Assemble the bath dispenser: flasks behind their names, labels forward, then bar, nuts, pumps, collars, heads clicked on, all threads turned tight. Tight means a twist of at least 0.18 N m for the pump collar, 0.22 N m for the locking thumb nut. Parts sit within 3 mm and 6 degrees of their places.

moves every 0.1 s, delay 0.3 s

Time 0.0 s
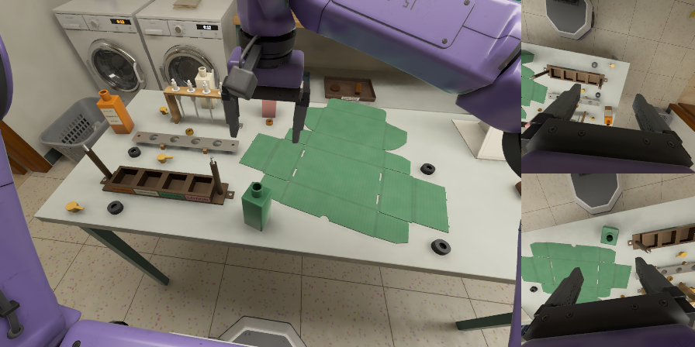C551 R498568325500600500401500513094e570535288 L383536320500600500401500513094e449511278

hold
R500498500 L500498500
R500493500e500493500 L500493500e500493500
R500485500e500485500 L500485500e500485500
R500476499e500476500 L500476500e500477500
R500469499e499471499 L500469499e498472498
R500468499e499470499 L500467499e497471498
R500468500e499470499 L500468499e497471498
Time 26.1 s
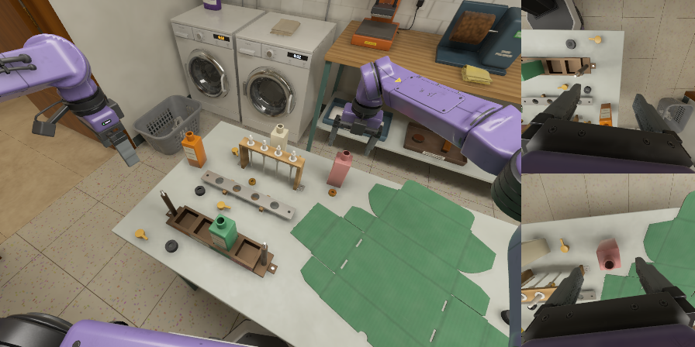C551 R562623372500600500592500462094e588560293 L411603347500600500421500561094e379538270

R500511498500500500480
R500522498499501499478
R500534497
R500538498
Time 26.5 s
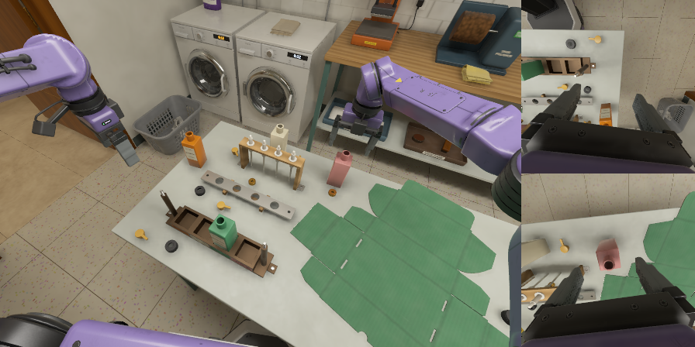C551 R562623372500600500592501462094e588560293 L411603348500600500421500561094e379538270

R500536499
R500531499
R500520499
hold
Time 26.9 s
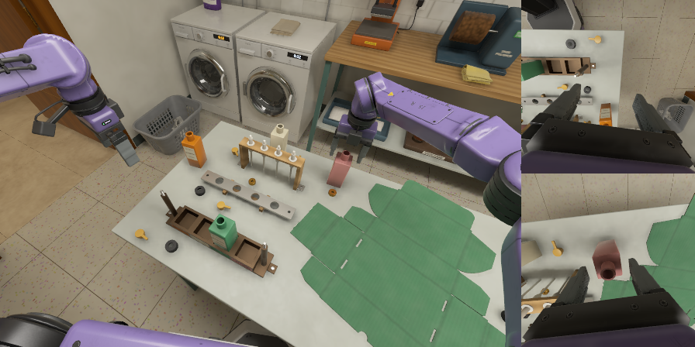C551 R562633372501600499592499461072e589564293 L411603348500600500421500561094e379538270

R500503500
R500500500500500500460
R500500500500500500460
R500500500500500500460
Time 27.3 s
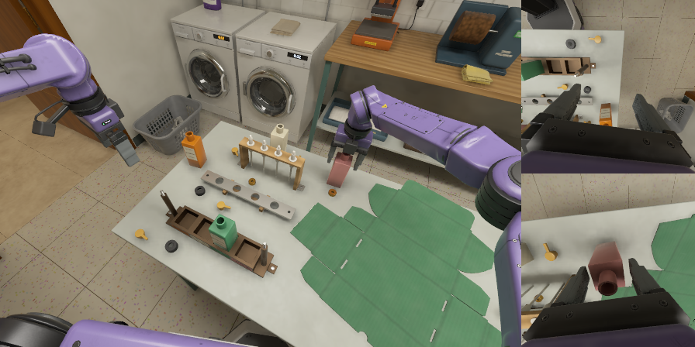C551 R562640371501600499592499461072e589568294 L411603348500600500421500561094e379538270

R500500500500500500490
R500500500500500500490
R500500500500500500490
hold
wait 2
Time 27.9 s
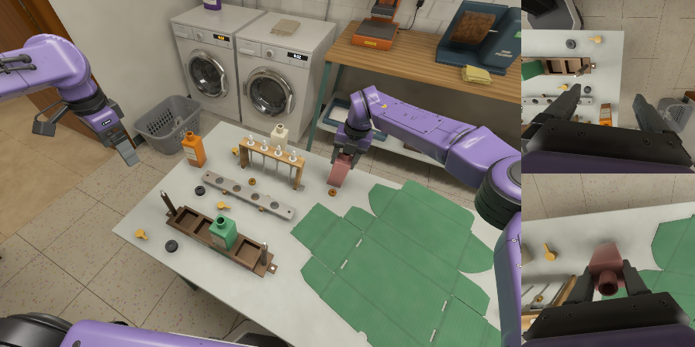C551 R562640372501600499592499461050e589568294 L411603348500600500421500561094e379538270

hold
R500488500
R500476500
R500458500500498501500
R500445499500496500500
R500431500500493500500
R500422499500492500500
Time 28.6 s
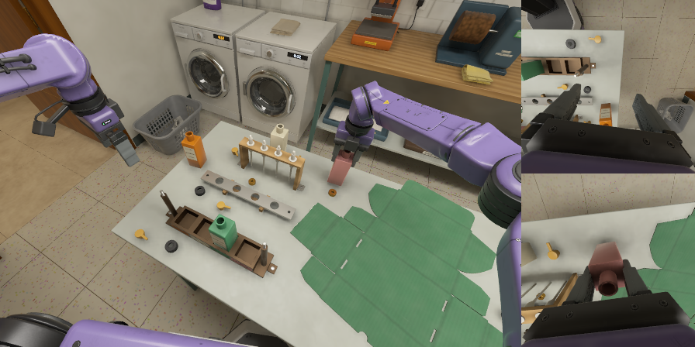C551 R562636372501600500592499461050e589566294 L411603347500600500421500561094e379538270

R497418497500491500500
R492420493500489500500
R477433480500482500500
R461451466500475500500
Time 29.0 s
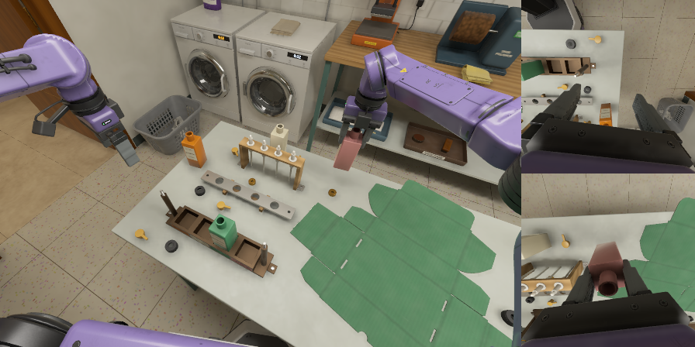C551 R562614372500600500595500468050e588557292 L411603348500600500421500561094e379538270

R447472453500470500500
R440487446499469500500
R437496443499469500500
R436500443499469500500
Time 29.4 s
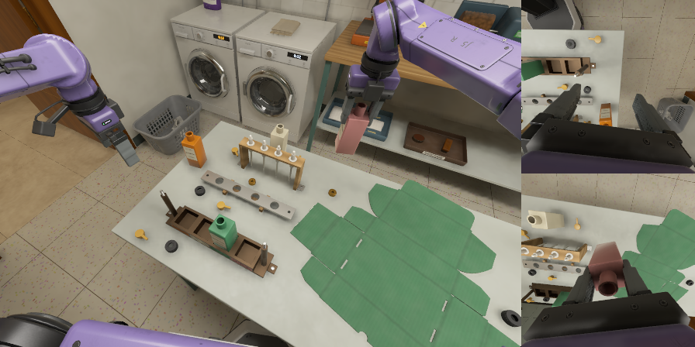C551 R554592365501600500599500488050e586545288 L411603347500600500421500561094e379538270

R436501443499469500500
R436501443499469501500
R436500443499469501500
R435500443500469501500
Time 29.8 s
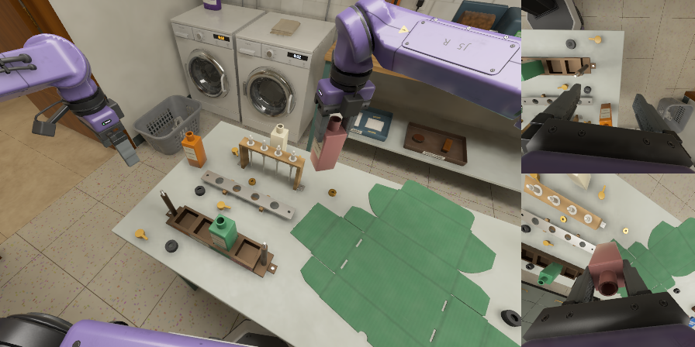C551 R534590347501600500597499523050e589539284 L411603348500600500421500561094e379538270

R435500443500469501500
R435502443500469501500
R437509444499468501500
R441520448499468500500
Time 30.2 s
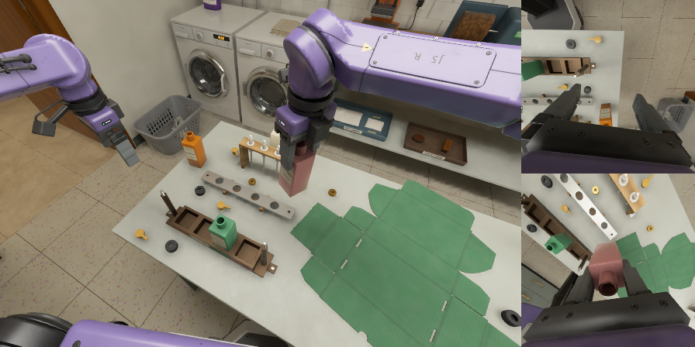C551 R513590328501600501583499556050e585537284 L411603348500600500421500561094e379538270

R455541460499475500500
R470560473499483501500
R485574486500491501500
R494577494500494502500
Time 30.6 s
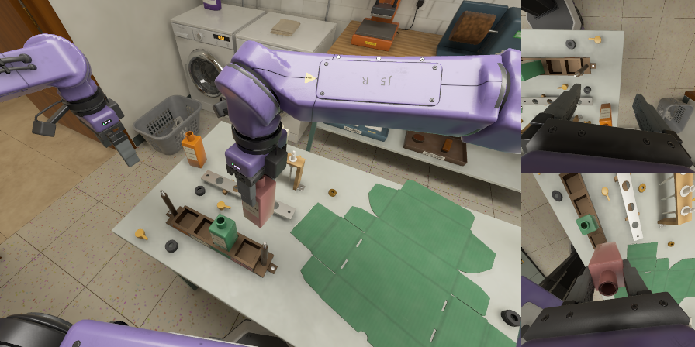C551 R493594311501600501558499581050e575535287 L411603348500600500421500561094e379538271

R498566498
R499550499500497501500
R499529499
hold
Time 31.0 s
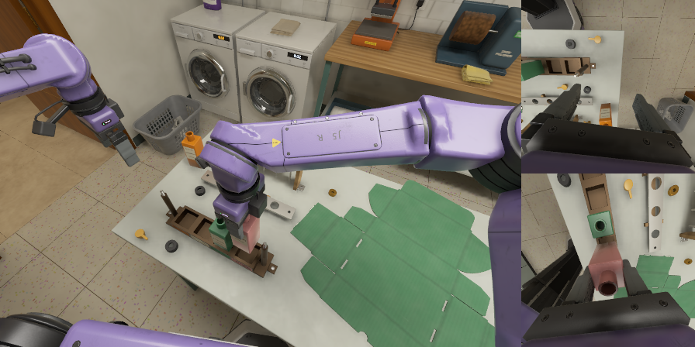C551 R488613306501600501549499587050e569544293 L411603348500600500421500561094e379538270

hold
hold
hold
R501507500
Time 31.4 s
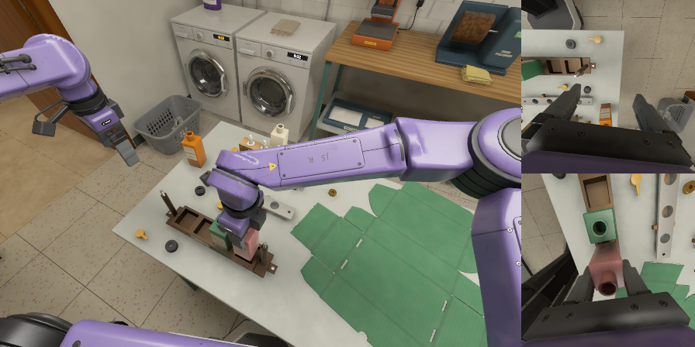C551 R488627306500600501546499589050e568551296 L411603348500600500421500561094e379538270

R501514500
R501520500
R500520500
R500522500
R500521500
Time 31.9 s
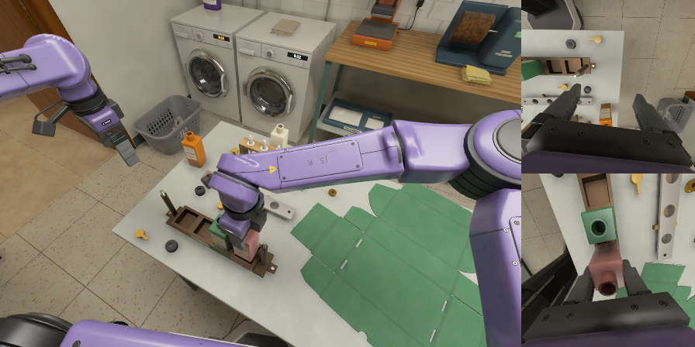C551 R488629306500600500546499589050e568552297 L411603348500600500421500561094e379538270

R500516499
hold
hold
hold
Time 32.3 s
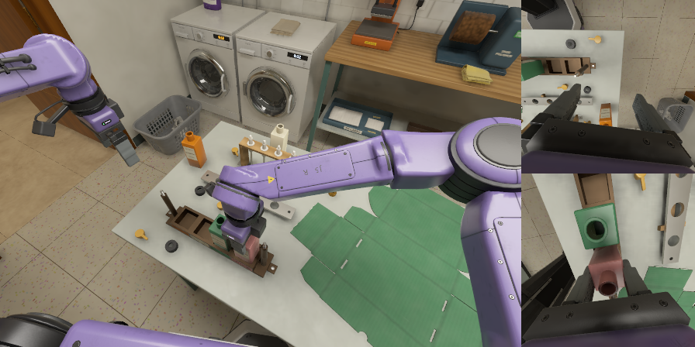C551 R488636306500600500546499589050e567555298 L411603348500600500421500561094e379538270

hold
R500500500500500500516 L505500509500506500500
R500498500 L512500521500513500500
R500487500 L521499539500523501500
R501473501500500500508 L530500553500532501500
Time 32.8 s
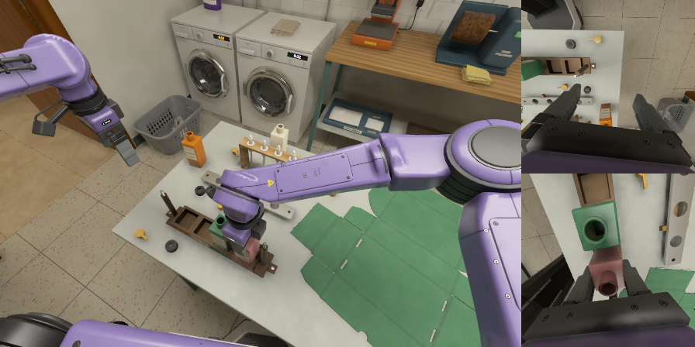C551 R488638306500600501546499589050e567556298 L411603348500600500421500561094e379538270

R501456501 L536502563500539500500e543505559
R502443501500501500520 L540506567500543500500e548515561
R504430500 L540515567500546499500
R511425501499502500500 L537525564501547499500
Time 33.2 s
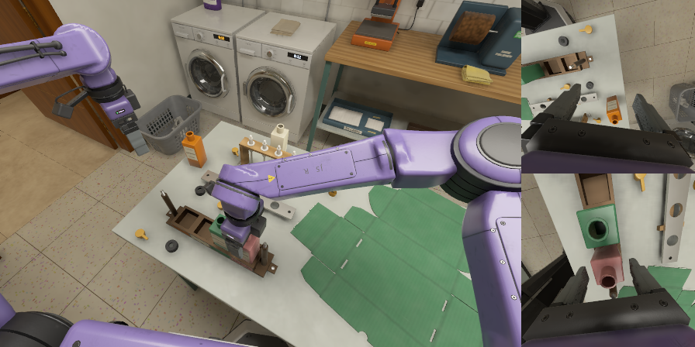C551 R488633306501600501546499589074e567555298 L418603360499600500440500580094e386536280

R533437503499504500500e533469477 L533538557501547499500
R557457507499506500500 L528545548502544500500
R576478509500507500500 L521544535501536500500
R586491510500507500500 L515536524501526500500
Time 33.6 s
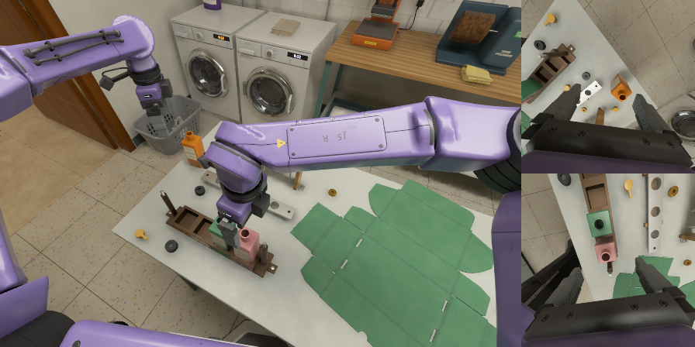C551 R490610306500600501548499588094e571544293 L430607382500600499487501599094e403543301

R589498510500507500500 L508522513501515500500
R589500510499507499500
R588501510499507499500
R588501510499507499500
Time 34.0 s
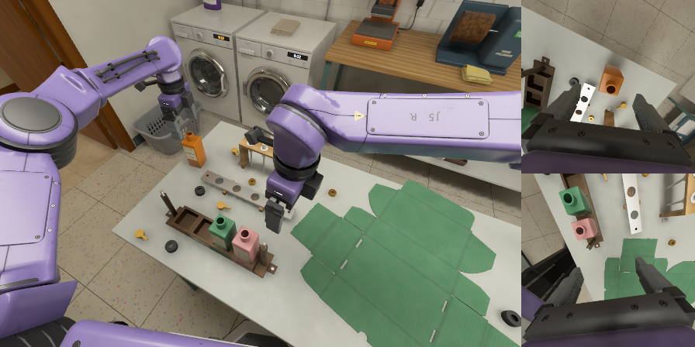C551 R513602309499600501554500584094e589540283 L437621393500600499526501597094e416556312

R589501510500507499500
R590502511500507499500
R590501511500507499500
R589501511499507499500
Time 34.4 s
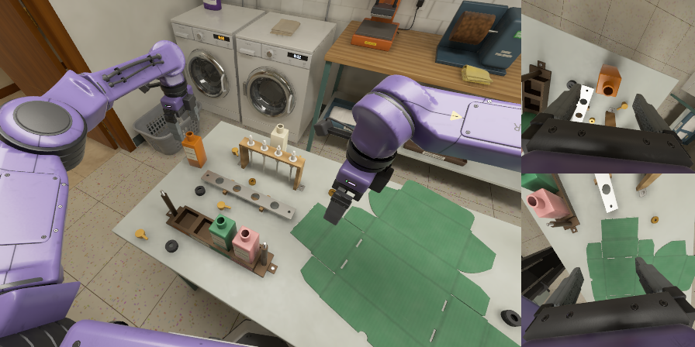C551 R542602313499600500561500580094e610544268 L437623394500600500529500596094e418558313

R589501510499507499500
R588502511499507498500
R588502511500507498500
R584502510500506498500
